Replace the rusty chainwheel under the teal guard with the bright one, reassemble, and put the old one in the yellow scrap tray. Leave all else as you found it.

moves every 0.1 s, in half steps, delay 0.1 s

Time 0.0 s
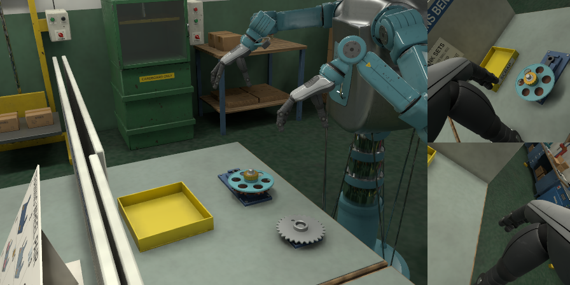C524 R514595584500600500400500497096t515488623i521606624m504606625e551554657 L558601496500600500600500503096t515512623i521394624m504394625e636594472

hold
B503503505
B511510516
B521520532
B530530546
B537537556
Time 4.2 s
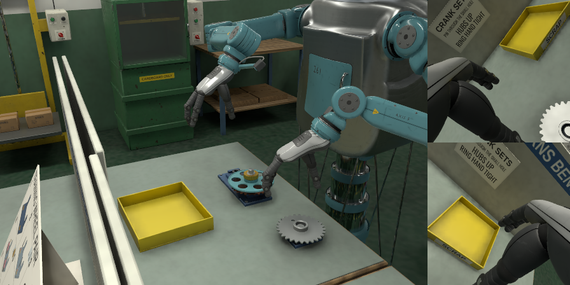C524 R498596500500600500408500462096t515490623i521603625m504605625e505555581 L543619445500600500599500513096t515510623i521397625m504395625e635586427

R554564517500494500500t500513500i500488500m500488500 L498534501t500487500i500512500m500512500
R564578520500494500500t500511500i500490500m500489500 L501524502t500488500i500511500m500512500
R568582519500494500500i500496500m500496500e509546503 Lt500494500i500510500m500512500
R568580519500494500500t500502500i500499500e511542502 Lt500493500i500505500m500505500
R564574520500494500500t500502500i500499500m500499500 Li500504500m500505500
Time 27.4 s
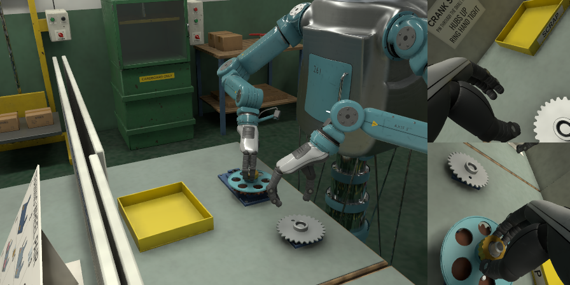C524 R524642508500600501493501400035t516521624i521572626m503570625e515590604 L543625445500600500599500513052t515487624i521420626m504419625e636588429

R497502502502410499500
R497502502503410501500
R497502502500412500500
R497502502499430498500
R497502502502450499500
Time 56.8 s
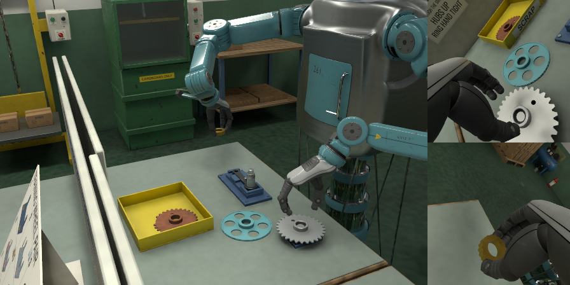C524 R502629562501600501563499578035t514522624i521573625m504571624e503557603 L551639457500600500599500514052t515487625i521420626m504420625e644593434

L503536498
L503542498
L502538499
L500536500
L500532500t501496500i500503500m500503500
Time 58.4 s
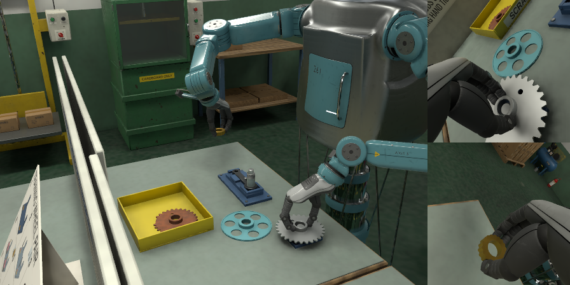C524 R502629562501600501563499578035t514522624i521573625m504571624e503557603 L551651457500600500599500514030t515476624i521431625m504431625e645597438

L496428505t502478494i500515496m500507498
L493422514t501481495i499513497
L482430531t502478494i499514496
L471446551t502475492i499516495m500508497
L461468572i499516495
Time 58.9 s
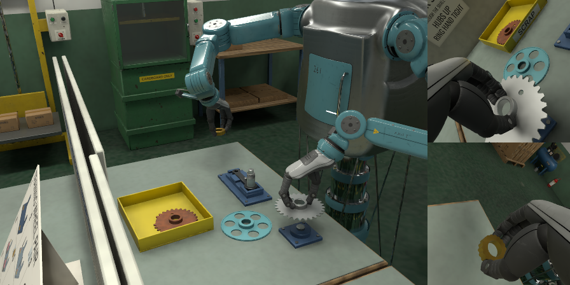C524 R502629562500600501563499578035t514522624i521573625m504571624e503557603 L550635460500600500599500514030t515476624i522431625m504431625e641595435

L454484586
L451496593m501508497
L450500594
L449502597501502502500
L448502595
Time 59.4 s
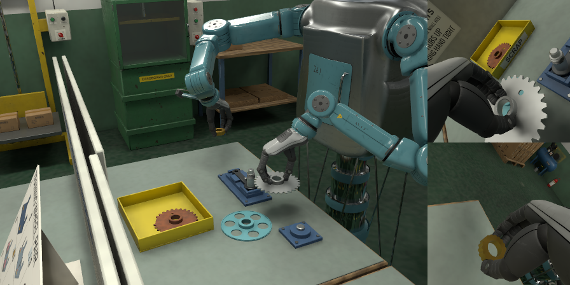C524 R502629562500600501563499578035t514522624i521573625m504571624e503557603 L538631482500600500599500514029t515476624i522431625m504431625e619609449

L452502590
L456502582
L467500566
L477500544e464500529
L488500522
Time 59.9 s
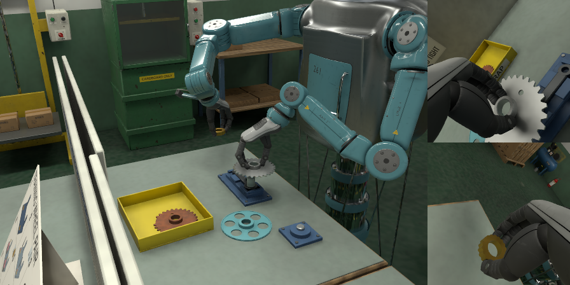C524 R502629562501600501563499578035t514522624i521573625m504571624e503557603 L526631505500600500599500513029t515476624i522431625m504431625e601614466

hold
hold
hold
hold
L501516502500498500500
L501532502500494500500
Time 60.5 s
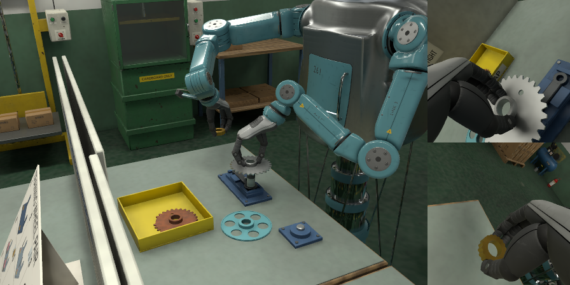C524 R502629562501600501563499578035t514522624i521573625m504571624e503557603 L524631508500600500599500513029t515476624i522431625m504431625e599614467

L503540501
L503540501
L502540499
L500538500
L500530500t504475492
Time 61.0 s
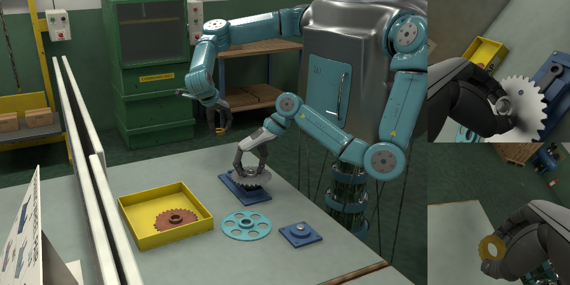C524 R502629562501600501563499578035t514522624i521573625m504571624e503557603 L525641508500600500599500516029t515476624i522431625m504431625e604616468

L500524500
L500520500
L501518502
L501510502
hold
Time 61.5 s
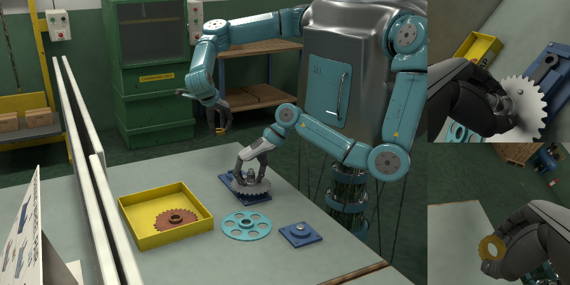C524 R502629562501600501563499578035t514522624i521573625m504571624e503557603 L525648508499600500599501516029t516476624i522431625m504431625e606617468

L500506500
hold
Lt502481495i499512497m500506498
L500504500t500494499i500504499m500502499
L500502500t500501500i500499500m500499500
Lt500501500i500499500m500499500
L501496502t500501500i500498500m500498500
L501480502t500502500i500498500m500497500
L500460500t500506500i500494500m500494500
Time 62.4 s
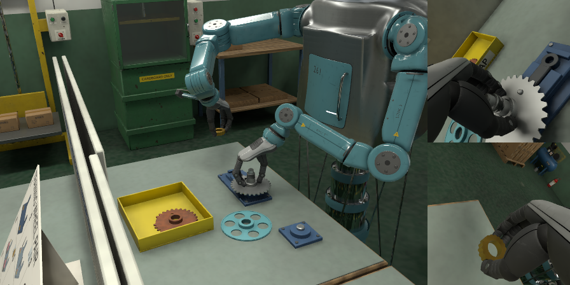C524 R502629562501600501563499578035t514522624i521573625m504571624e503557603 L525648508500600500599500516034t515478624i522429625m504429625e606617468

L500442500t500509500i500491500m500491500
Rt501520495m500495499 L498432494
L493442468e476484478
L488462438
L483484410499502498500
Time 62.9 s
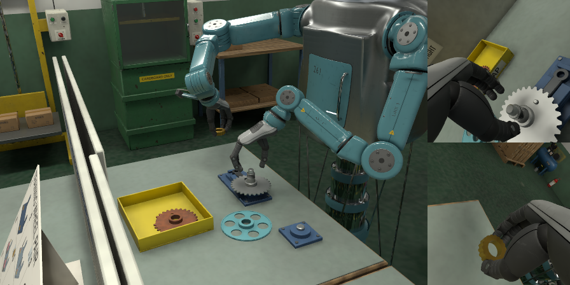C524 R502629562501600501563499578035t513522624i521573625m504571624e503557603 L524634505499600500599501516051t515486624i522420625m504420625e601615467

L480500395
L481510390499502498500
L482514394500502500500
L484532412500502500500i499500500
L488552436
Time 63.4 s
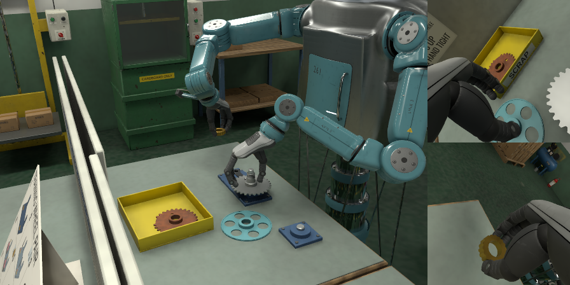C524 R502629562501600501563499578035t513522624i521573625m504571625e503557603 L519633479501600500599499514052t515487624i522420625m504420625e605609452

L494556466
L498546487
L501526497
L500510500
L500502500
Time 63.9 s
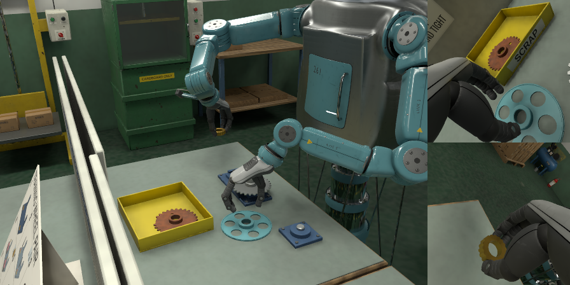C524 R502629562501600501563499578035t513522624i521573625m504571625e503557603 L518645470501600500599499514053t515487624i521419625m504420625e610609450

hold
L500502500
L502518499
Rt503519495m501494498 L504536499
L504542499501502502500
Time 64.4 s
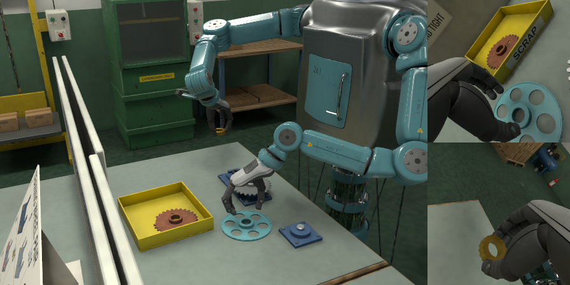C524 R502629562501600501563499578035t513522624i521573625m504571625e503557603 L518647470501600500599499514053t515487624i521419625m504420625e610609450

L502540499
L502536499
L500530500t500497500i500503500m500502500
L500520500t500491500i500508500m500508500
L500510500t500488500i500512500m500512500
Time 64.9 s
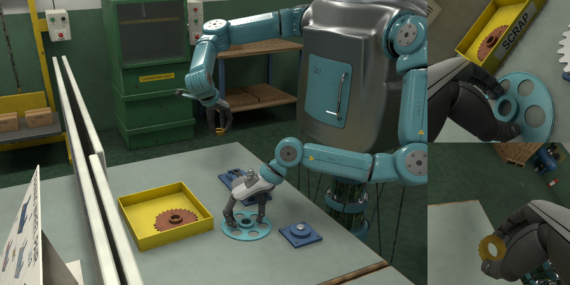C524 R502629562501600501563499578035t514522624i521573625m504571624e503557603 L518657469500600500599500513051t515487624i521421625m504421625e613611452

L500508500i500511500m500511500
Lt500489500i500502500m500504500
Lt500498499i500502499m500499499
Lt501491498i500505498m500501499
Lt501485497i500510498m500504499
Lt501484497m500505499
L502504499t501483497i500511498m500506499
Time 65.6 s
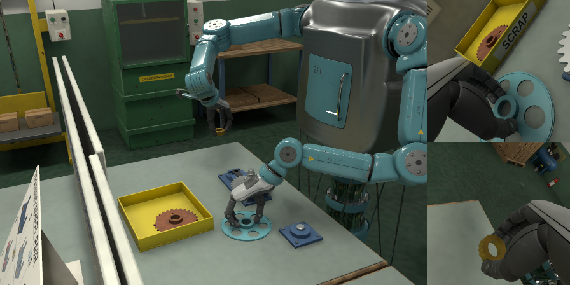C524 R502629562501600501563499578035t514522624i521573625m504571624e503557603 L518657469500600500599500513036t515480624i521429625m504429625e612611452

L502490499t501483497i500512498
L502470499
L500442500t501486497i499510498
L501426502498500501500t501488498i499508498m501504499e487484480
L501420509e481484482
Rt503519496 L502420521t501486498i500509498m501505499e476488492
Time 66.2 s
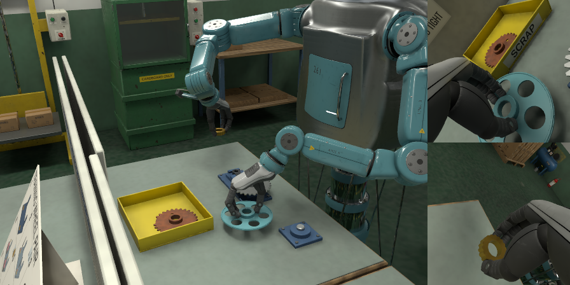C524 R502629562501600501563499578035t514522624i521573625m504571624e503557603 L518646469500600500599501513035t515480624i521429625m504430625e611609450

L507430543t501484497i500510498e471496507
L511446570t501482496i499511497m500506498
L515472594499498498500
L517492604
L517502609
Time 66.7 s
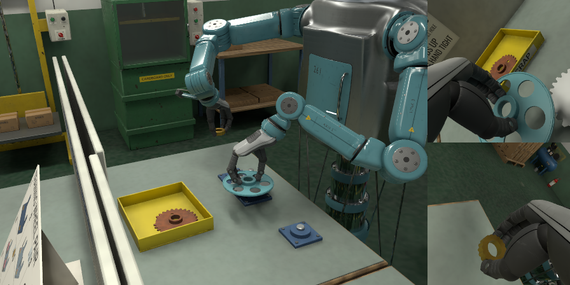C524 R502629562501600501563499578035t514522624i521573625m505571624e503557603 L521631484500600499599500513035t515480624i521430625m504430625e604609454

L517504601
L513504580
L510504554
L505502526
L501500509
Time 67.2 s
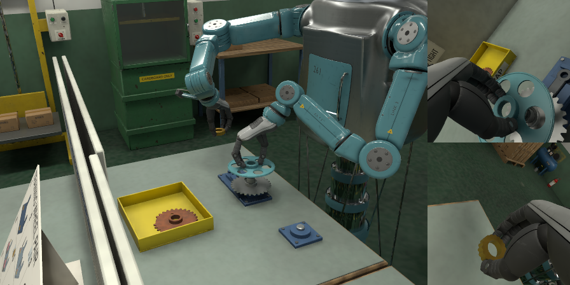C524 R502629562501600501563499578035t514522624i521573625m505571624e503557603 L524632507500600499599500514035t515480624i521430625m504430625e599614468

hold
hold
L499516498
L496532498
L497538499
